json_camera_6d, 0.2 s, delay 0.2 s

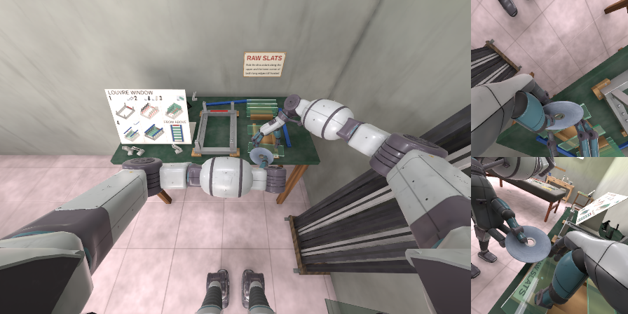R 173 -62 879, 0 74 68, -99 7 -8, 88, tips 25 3 153, 33 112 155, 10 110 152. L 149 18 800, 13 -66 74, -4 -75 -66, 0, tips 20 -46 153, 34 -65 155, 10 -64 152. Base. Head 0 54. Camera 726, 0 -58 -81
{"right": {"position": [0.173, -0.062, 0.879], "rotation": [0.104, 0.673, -0.733, -0.995, 0.068, -0.079], "gripper": 0.088, "thumb": [0.025, 0.003, 0.153], "index": [0.033, 0.112, 0.155], "middle": [0.010, 0.110, 0.152]}, "left": {"position": [0.149, 0.018, 0.800], "rotation": [-0.991, -0.055, 0.124, -0.041, -0.750, -0.661], "gripper": 0.000, "thumb": [0.020, -0.046, 0.153], "index": [0.034, -0.065, 0.155], "middle": [0.010, -0.064, 0.152]}, "base": [0.000, 0.000, 0.000], "head": [0.002, 0.951]}

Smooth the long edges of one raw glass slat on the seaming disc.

{"right": {"position": [0.177, -0.042, 0.898], "rotation": [0.117, 0.656, -0.745, -0.993, 0.062, -0.102], "gripper": 0.086, "thumb": [0.022, 0.006, 0.154], "index": [0.033, 0.112, 0.155], "middle": [0.009, 0.112, 0.154]}, "left": {"position": [0.197, 0.017, 0.805], "rotation": [-0.991, -0.053, 0.120, -0.039, -0.752, -0.658], "gripper": 0.000, "thumb": [0.025, -0.075, 0.142], "index": [0.031, -0.052, 0.150], "middle": [0.006, -0.046, 0.141]}, "base": [0.000, 0.000, 0.000], "head": [0.002, 0.951]}
